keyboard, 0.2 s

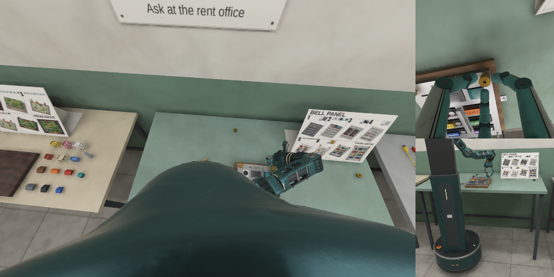R 356 791 241, 0 100 0, 68 0 -73, 31, tips 0 -24 152, 21 12 153, -21 12 153. Base. Head -7 62. Camera 1707, 0 88 47, 100 0 0

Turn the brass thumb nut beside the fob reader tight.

> f1 q24 x1
